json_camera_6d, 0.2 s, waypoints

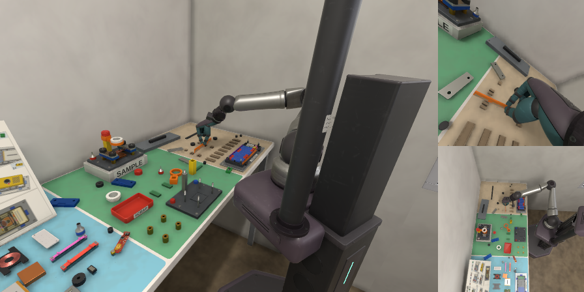R -78 -19 1093, -7 91 41, -85 -27 46, 0, tips 15 39 124, 17 52 125, 6 44 67, -10 40 59, -21 39 54. Base. Camera 487, 6 -91 -41
{"arm": {"position": [-0.078, -0.019, 1.093], "rotation": [-0.530, 0.315, -0.788, -0.845, -0.269, 0.461], "gripper": 0.000, "thumb": [0.015, 0.039, 0.124], "index": [0.017, 0.052, 0.125], "middle": [0.006, 0.044, 0.067], "ring": [-0.010, 0.040, 0.059], "little": [-0.021, 0.039, 0.054]}, "base": [0.000, 0.000, 0.000]}

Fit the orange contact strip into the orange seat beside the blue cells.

{"arm": {"position": [-0.030, -0.038, 1.072], "rotation": [-0.544, 0.310, -0.780, -0.836, -0.274, 0.475], "gripper": 0.000, "thumb": [0.016, 0.046, 0.122], "index": [0.017, 0.045, 0.123], "middle": [0.006, 0.044, 0.064], "ring": [-0.010, 0.041, 0.057], "little": [-0.021, 0.040, 0.052]}, "base": [0.000, 0.000, 0.000]}
